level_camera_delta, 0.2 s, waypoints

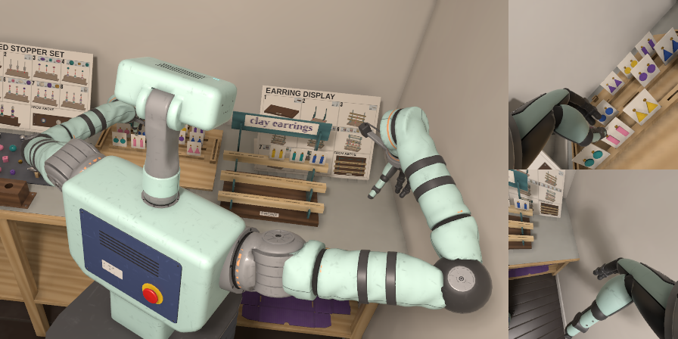R 367 666 732, -23 96 -13, 83 26 50, 81, tips 13 -10 103, 18 89 104, 3 90 105. L -294 993 1307, 0 99 11, -5 11 -99, 14, tips 13 -26 104, 18 -52 105, 3 -53 105. Base. Camera 1089, 7 65 76, 99 -11 0

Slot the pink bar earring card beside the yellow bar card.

R500500500500499500500 L503500499500500500501t500500500i500501500m500500500 B501499500
